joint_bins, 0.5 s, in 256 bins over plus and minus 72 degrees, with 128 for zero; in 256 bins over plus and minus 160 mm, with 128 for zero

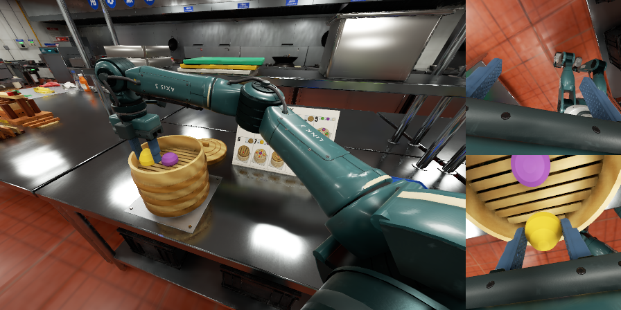R joints 103 10 -88 61 -81 100 -79, 546 -42 1027, 0 -1 -100, -75 -66 1, 48. L joints -4 136 19 85 135 -103 11, 372 403 1208, 0 0 -100, 0 -100 0, 110. Torso joints 336. Base. Head -32 34. Camera 105 -47 1283, 70 -44 -56, -53 -85 0

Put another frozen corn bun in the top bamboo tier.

125 129 127 130 126 125 129 88 128 128 128 128 128 128 128 255 128 128 128 128 128 128
